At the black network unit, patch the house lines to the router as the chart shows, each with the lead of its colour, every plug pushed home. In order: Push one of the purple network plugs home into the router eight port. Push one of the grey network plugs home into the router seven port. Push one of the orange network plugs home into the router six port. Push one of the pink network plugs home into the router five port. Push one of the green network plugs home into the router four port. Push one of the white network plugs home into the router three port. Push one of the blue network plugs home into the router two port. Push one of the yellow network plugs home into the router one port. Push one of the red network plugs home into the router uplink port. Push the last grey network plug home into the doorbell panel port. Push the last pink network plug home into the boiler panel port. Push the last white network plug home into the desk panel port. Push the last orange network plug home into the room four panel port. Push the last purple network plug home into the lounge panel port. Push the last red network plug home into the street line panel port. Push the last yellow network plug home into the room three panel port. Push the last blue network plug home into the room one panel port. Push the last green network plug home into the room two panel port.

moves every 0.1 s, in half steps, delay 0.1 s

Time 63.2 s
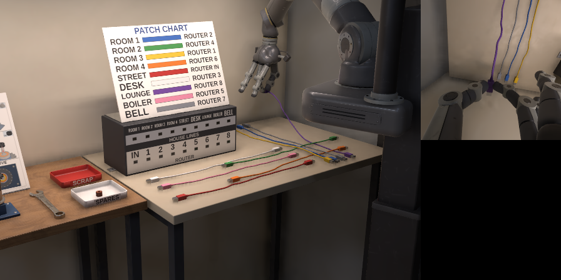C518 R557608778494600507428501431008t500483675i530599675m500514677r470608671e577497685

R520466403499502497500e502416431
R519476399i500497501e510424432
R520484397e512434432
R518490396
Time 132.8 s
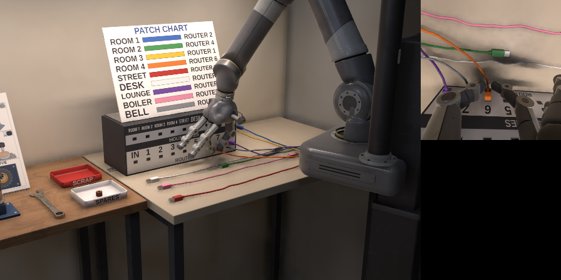C518 R504640677484598514422497437008t500478676i530624657m500510678r470625657e569497635

Rt500505500i500501500m500499500r500500501
Rt500502500i500501499m500498500
Rt500510496i500496503m500485493r500498502
R498500499t500519491i500493506m500472484r500492506
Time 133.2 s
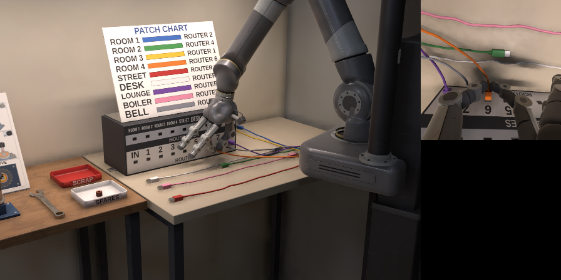C518 R504640677484598514422497437002t500481676i530624658m500506677r470623658e569497635

R496500499t500525488i500492506m500465478r500492506
R494500500t500525488i500492506m500465478r500492506
R494500500i500492506m500464477r500492505
R493500502t500528486i500492505m500461474r500492505
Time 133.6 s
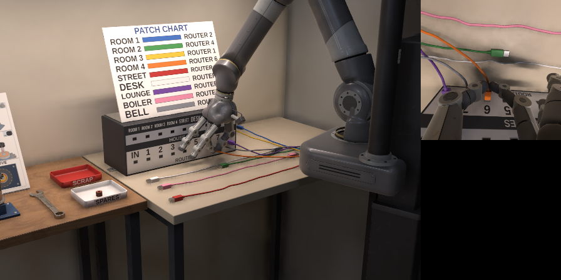C518 R504640677484598514422497437000t500482675i530615664m500505677r470615664e569497635

R494498506t500531484i500492505m500457469r500492505
R492498512t500532482i500492505m500456467r500492505
R489498515i500492505r500492504
R485500520i500492505r500492504
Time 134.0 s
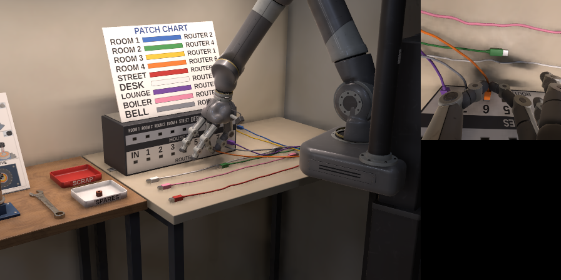C518 R503640677485598514422497437000t500483675i530606670m500505677r470606670e568497635

R483498524i500493503r500493504
R483498524i500496502
R480498527i500497501r500495503
R485500518i500497501
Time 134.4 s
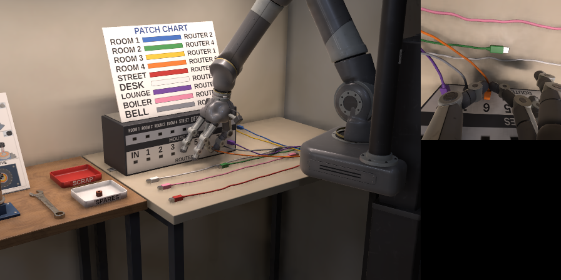C518 R502640678485598513422497437000t500483675i530597675m500505677r470598675e568498637

R494498506r500498501
R498500499
R502500494
R502500494
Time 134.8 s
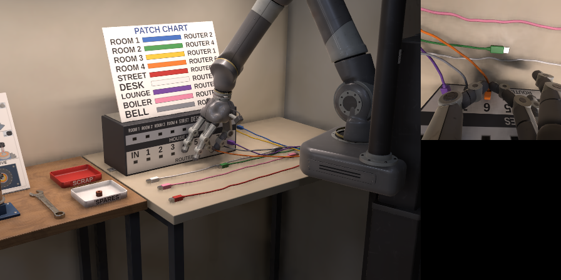C518 R502640678485598514422497437000t500483675i530594676m500505677r470595676e568498636

hold
hold
Rt500530484i500501500m500457469r500501499
R499496496500498500500t500520490i500511495m500473482r500510495
R501488485500492500500t500504498i500517491m500499497r500523486
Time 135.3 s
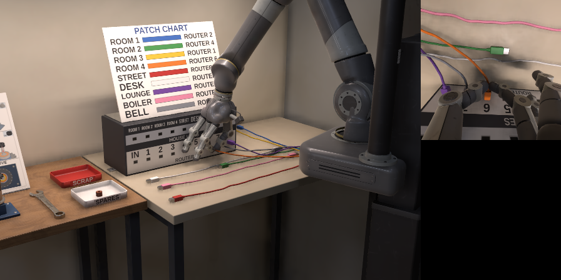C518 R503640678484598514423497437000t500483675i530595676m500505677r470595676e569497635

R501478473498482499500t500495500i500525484m500515501r500522486
R493474453499464497500t500494501i500521485m500518502r500516489
R479476438499446496500t500494501m500517503r500511492
R467484430497440495500i500507494m500508502r500507495
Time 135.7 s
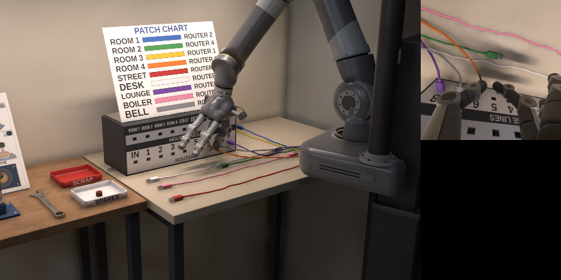C518 R501636670483598510437497422015t500479675i530620661m500517677r470618662e572495633

R457490426497438495500t500499500m500502500r500505496
R453494421498436493500
R450496418500436494500
R446498416499438496500
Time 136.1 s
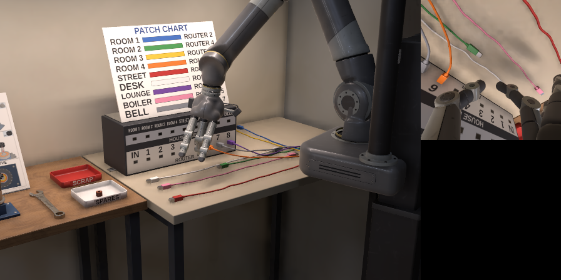C518 R492633653485599502481499402022t500476676i530625657m500521678r470624657e571496634

R446500416499438496500
R446502416501438496500
R446504416501438496500
R449506421501440496500
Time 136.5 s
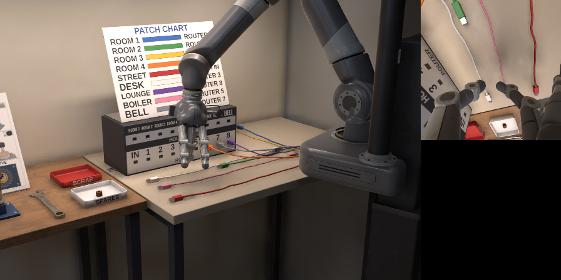C518 R479634634489599496530499404021t500477676i530625657m500521678r470625657e563500636

R452508429503442497500
R460512442503452499500
R470514456501462498500
R484516473500478500500
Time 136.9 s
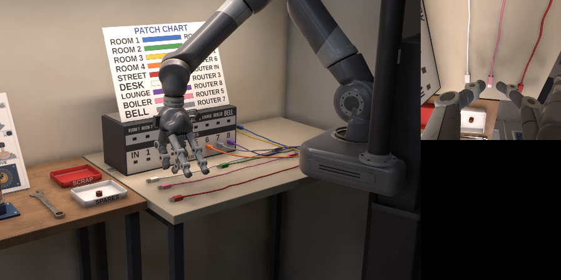C518 R470636620494600495565500424021t500477676i530625657m500521678r470625657e552506637

R492518487
R498512493
R499506497
hold
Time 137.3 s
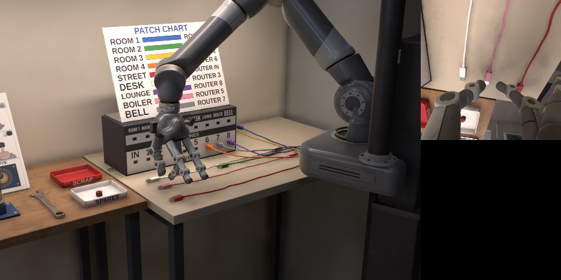C518 R468639617494600494570500429021t500477676i530625657m500521678r470625657e548509637

hold
hold
R505510510500504500500
R509524518501506498500
R508534515500504500500
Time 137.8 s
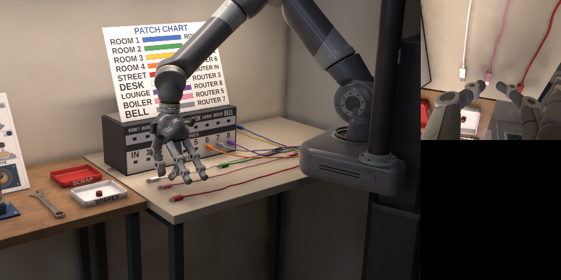C518 R468640617494600494569500428021t500477676i530625657m500521678r470625657e548510638

R502534507
R502528501
R501518498
R500508500
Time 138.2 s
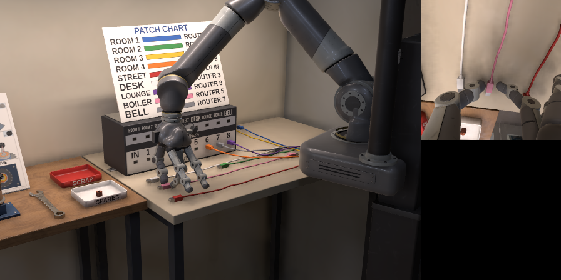C518 R469647619494600494568500426021t500477676i530625657m500521678r470625657e545512639

hold
hold
Rt500503501m500496501
Rm500496500
Rt500504500m500495500
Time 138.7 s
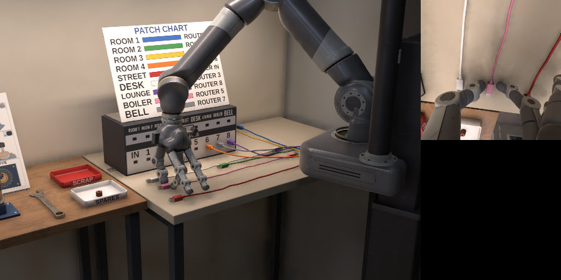C518 R469647619494600495568500426020t500478676i530625657m500521678r470625657e545512639

Rt500505500m500494500
Rt500505500m500495500
Rt500505500m500495500
Rt500503499i500499500m500496498r500499500
Rt500507497i500495505m500490495r500496504
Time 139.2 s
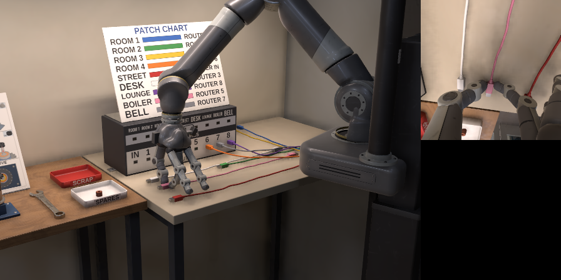C518 R469647620493600495568501426012t500480676i530625657m500516679r470625657e545512639

Rt500511495i500493506m500483492r500493506
Rt500512495i500492506r500492506
R503504497i500492506r500491507
R503492497i500492506r500493505
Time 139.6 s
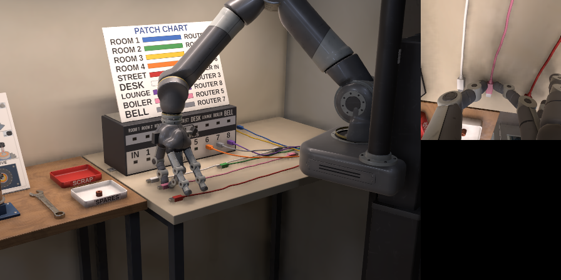C518 R469647620493600495568501426010t500481676i530618662m500514677r470617664e545512639

R503480499i500492505r500496502
R502468501i500492505r500499501
R500466500i500492505
R500480500i500492505r500503498
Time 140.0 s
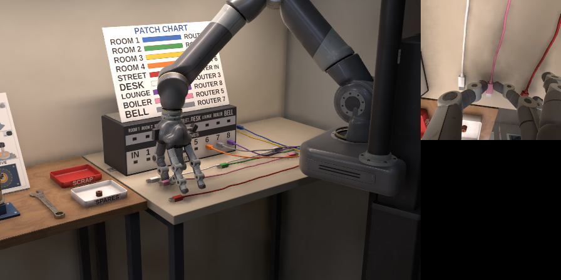C518 R469644619494600495568500426010t500481675i530608669m500514677r470605672e547511639

Ri500492505
Ri500492504
hold
R501496503500502500500t500514494i500497501m500480491r500503498
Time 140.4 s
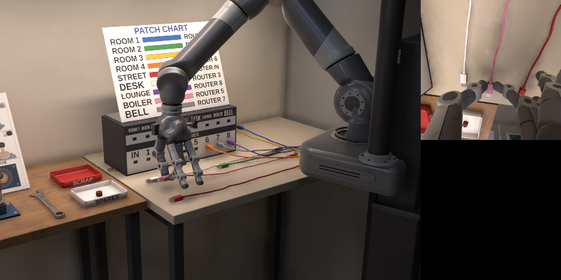C518 R469641619494600494568500426010t500481675i530600674m500514677r470605672e548510638

R506480508500510500500t500522490m500469484r500504497
R513466517500522500500t500525488m500464480
R530460537500540500500i500499500r500503498
R543464559500556500500
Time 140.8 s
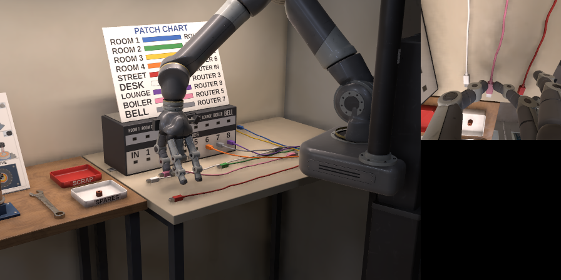C518 R471637621494600495561500421008t500482675i530596675m500514677r470605672e552507637

R552474577500564500500i500499501
R557486582500566500500r500503498
R556498584500566500500
R554504584500566500500
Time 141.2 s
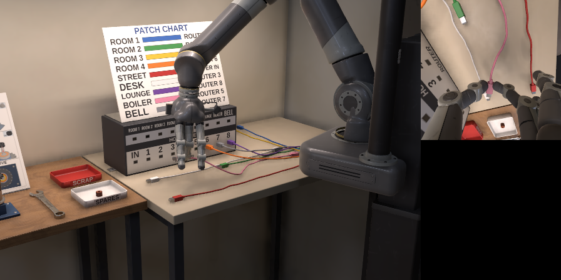C518 R482631637491600498518500402008t500482675i530596676m500514677r470606672e564499635

R551510581502566501500
R546516577502566501500
R537520572502566501500
R526520566502564501500
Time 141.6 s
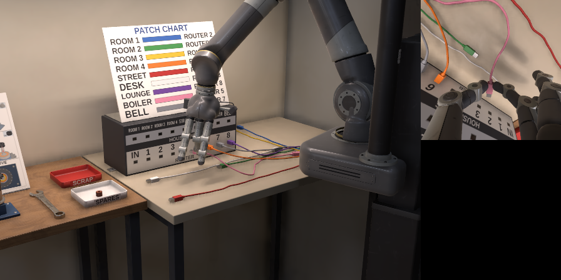C518 R493633655491600503467500406008t500482675i530595676m500514677r470606672e569497634

R513520555502558501500
R500518544502548501500
R492514535500530500500
R488508528501512498500
